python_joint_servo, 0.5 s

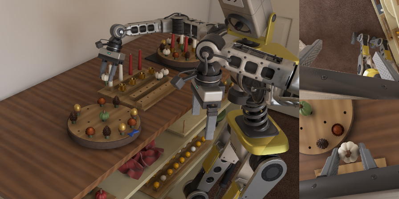R joints 64 73 -66 88 -83 68 -35, 492 -395 141, 30 30 -91, 71 -71 0, 41. L joints 7 115 19 119 125 -99 35, 296 341 356, 0 0 -100, 0 -100 0, 110. Torso joints 422. Base. Camera 608 1184 914, -17 -86 -49, -98 18 3
right.servo_j([1.115, 1.282, -1.146, 1.533, -1.448, 1.189, -0.611])
right.gripper.move(0.041)
left.servo_j([0.115, 2.012, 0.339, 2.077, 2.182, -1.721, 0.605])
left.gripper.move(0.110)
torso.move(0.422)
base.move(0.000, 0.000, 0.000)

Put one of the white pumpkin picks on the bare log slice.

right.servo_j([1.185, 0.947, -1.171, 1.311, -1.599, 1.204, -0.505])
right.gripper.move(0.001)
left.servo_j([0.116, 2.012, 0.339, 2.078, 2.183, -1.722, 0.606])
